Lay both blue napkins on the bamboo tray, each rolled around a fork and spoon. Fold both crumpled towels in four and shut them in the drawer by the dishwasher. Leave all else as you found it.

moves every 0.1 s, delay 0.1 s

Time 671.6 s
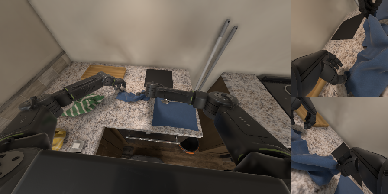C555 R501639361500599515495485599000t514543600i517551606m504546604r490543602l477544592e569583297 L452645374501600502443502418026t513480604i518441606m503442605r490441602l476440592e399582293 E506554

L503503500501492500500t500496500i500505500m500504500
L504504500502491499500t500499501m500505500r500505500l501504500
L504505500502492499500t499503502i500502501m500504500r500505500l501504500
L503506499501494499500t500499501i500504500m500505500l500504500
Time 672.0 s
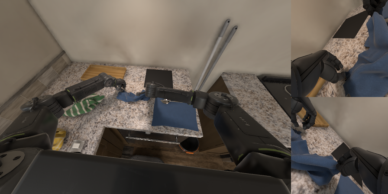C555 R501639361500599515495485599000t514543600i517551606m504546604r490543602l477544592e569583297 L452646374501600503451503413013t513473604i518448605m503447605r489447602l477446592e400583293 E506554

L502507499501496500500t500497500
L501508499t500495499i500504499m500501500
L501509499t501484494i500509497m500504498
L501510498500499500500t500498500i500501500m500501500
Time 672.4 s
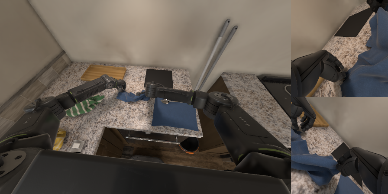C555 R501639361500599515495485599000t514543600i517551606m504546604r490543602l477544592e569583297 L453649375502600504456504410007t513471604i517452605m503451605r490451602l477450592e401585293 E506554

L501510498t501492497i500504499m500503499
L501509498t501493498i499504499m500502500
L501507499t500504502i500497501m500499501
Lm500498501
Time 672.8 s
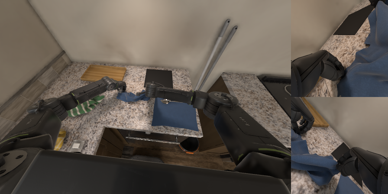C555 R501639361500599515495485599000t514543600i517551606m504546604r490543602l477544592e569583297 L453652374502600504457504410000t513463602i518455604m503454604r490451602l477450592e402587292 E506554

Lt500506502
hold
hold
hold
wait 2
